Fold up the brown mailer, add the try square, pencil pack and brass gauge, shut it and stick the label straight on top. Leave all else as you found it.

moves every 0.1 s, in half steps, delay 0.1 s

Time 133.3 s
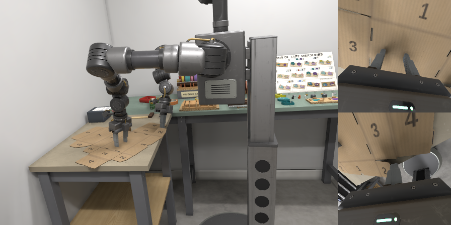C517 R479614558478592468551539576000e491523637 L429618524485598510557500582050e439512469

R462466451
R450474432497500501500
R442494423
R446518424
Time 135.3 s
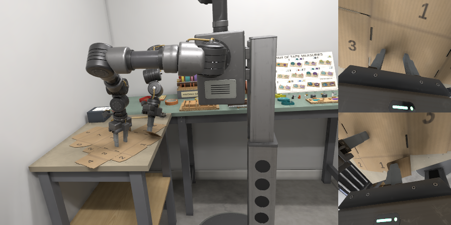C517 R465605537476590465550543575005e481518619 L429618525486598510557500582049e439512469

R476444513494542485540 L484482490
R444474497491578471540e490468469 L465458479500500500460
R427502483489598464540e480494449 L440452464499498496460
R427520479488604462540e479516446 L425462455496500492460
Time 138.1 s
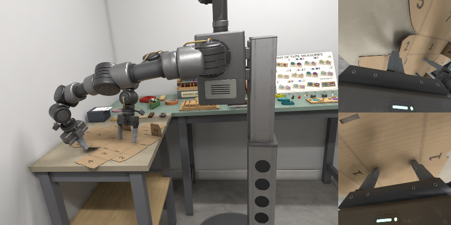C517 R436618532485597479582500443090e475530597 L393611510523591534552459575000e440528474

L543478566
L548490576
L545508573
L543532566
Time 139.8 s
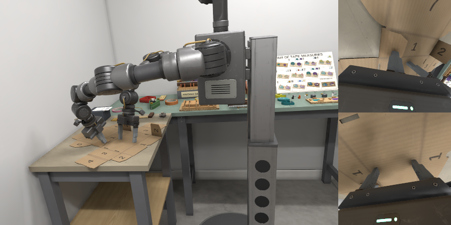C517 R436618532485596478582500443090e475530597 L407615531524591534551458575000e440530474

L507420492
L519428477500502500500
L520462437492502506500
L519500397481500512500
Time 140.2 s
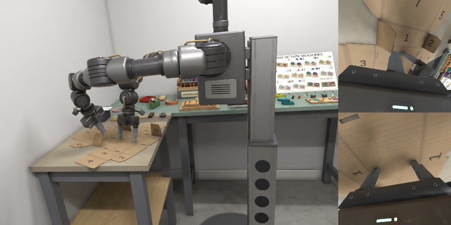C517 R436618532485596478582500443090e475530597 L411601525522592532553461575000e438521461

L522520374476500515500e501480392
L529524374475500517500
L536522379476500515500
L541526383476500515500
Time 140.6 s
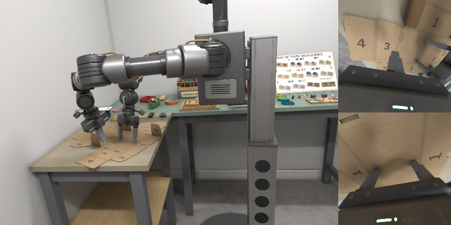C517 R436618532485596478582500443090e475530597 L417605499510598516556481581000e439518439

L544540390474502514500
L546554404476502515500
L530554443484500509500
L511548481
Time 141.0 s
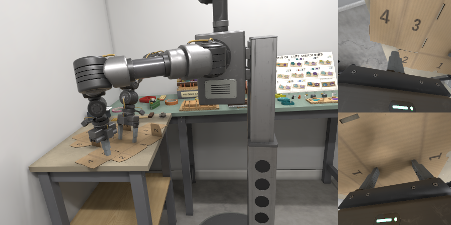C517 R436618532485596478582500443090e475530597 L426614480500600501557499582000e442521427

L499534502
L499524504
L501514509
L506506513
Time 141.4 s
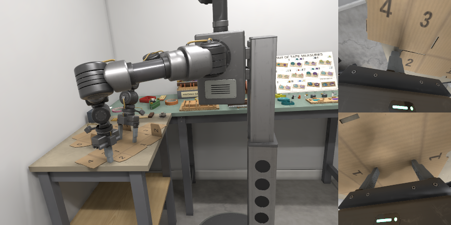C517 R436618532485596478582500443090e475530597 L427619481500600500557500582000e442524429

L506502515
L502502511
L501498509511500493500
L501496509520502486500
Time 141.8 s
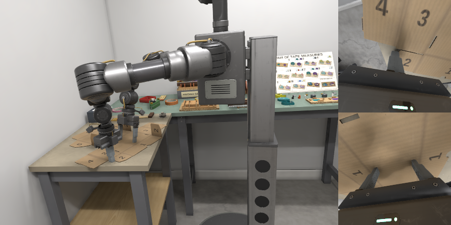C517 R436618532485597479582500443090e475530597 L428619482501600501557498582000e442525429

L501492509528502480500
L501490509533500478500
L501486509534500476500
L502482511533500478500
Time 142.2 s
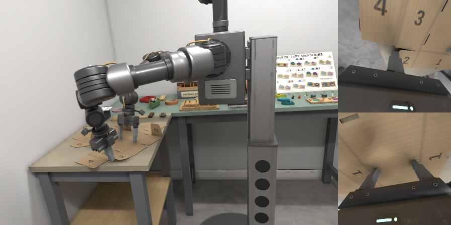C517 R436618532485597479582500443090e475530597 L428617483515596522555474579000e445526419

L506478515527500482500
L509474522519500488500
L519468536
L530466553e494486511
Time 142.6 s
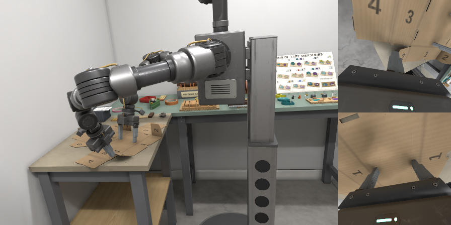C517 R436618532485597479582500443090e475530597 L430611485523591534552459575000e447526415

L543478570e487488525
L550498581e483506536
L546518575
L541536565
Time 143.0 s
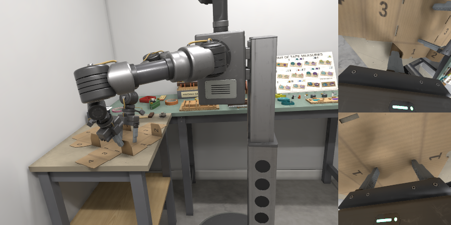C517 R436618532485596478582500443090e475530597 L439608500524591534552459575000e444526422

L527548543
L513548524
L502532507
hold
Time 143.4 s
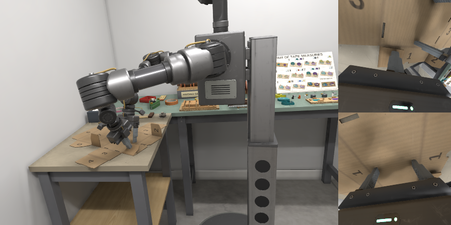C517 R436618532485596478582500443090e475530597 L444617506524591534552458575000e443533427

hold
hold
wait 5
L493468495
L491436490499494497540
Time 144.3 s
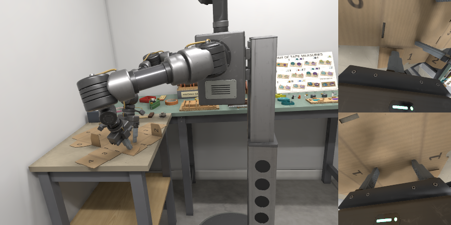C517 R436618532485596478582500443090e475530597 L444615506524591534552458575000e443531426

L487430483487458494540
L488452475474420489540e504462482
L486462472469398487540
L486464472469394487540
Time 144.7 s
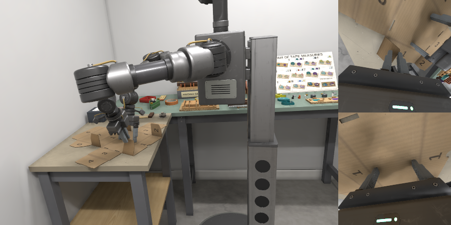C517 R436618532485596479582500443090e475530597 L442602501514594530508469595029e444523422

L492466474469394485540e494462513
L498472476469396485540e490440528
L502496482469394485534e487440549
L505522491469400487500e483454562
